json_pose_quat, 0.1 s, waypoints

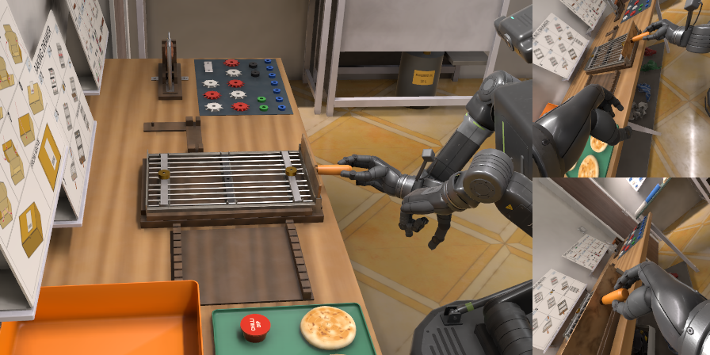R 527 -49 877, 100 1 1, 1 -100 -2, 18, tips 15 30 124, 24 61 125, 6 63 125, -10 42 56, -22 42 51. L 470 342 971, 0 0 -100, -64 77 0, 21, tips 15 -21 124, 15 -72 126, 6 -44 74, -10 -40 66, -21 -39 60. Base. Camera 930 1404 1803, -12 -83 -54, -99 11 5
{"right": {"position": [0.527, -0.049, 0.877], "rotation": [0.011, -0.705, 0.004, -0.709], "gripper": 0.018, "thumb": [0.015, 0.030, 0.124], "index": [0.024, 0.061, 0.125], "middle": [0.006, 0.063, 0.125], "ring": [-0.010, 0.042, 0.056], "little": [-0.022, 0.042, 0.051]}, "left": {"position": [0.470, 0.342, 0.971], "rotation": [0.001, 0.341, -0.940, 0.002], "gripper": 0.021, "thumb": [0.015, -0.021, 0.124], "index": [0.015, -0.072, 0.126], "middle": [0.006, -0.044, 0.074], "ring": [-0.010, -0.040, 0.066], "little": [-0.021, -0.039, 0.060]}, "base": [0.000, 0.000, 0.000]}

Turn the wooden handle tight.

{"right": {"rotation": [0.118, -0.696, 0.111, -0.699], "gripper": 0.004, "thumb": [0.015, 0.033, 0.123], "index": [0.024, 0.059, 0.125], "middle": [0.006, 0.061, 0.124], "ring": [-0.010, 0.042, 0.057], "little": [-0.021, 0.042, 0.050]}, "left": {"position": [0.471, 0.342, 0.971], "gripper": 0.023, "middle": [0.007, -0.044, 0.074]}}
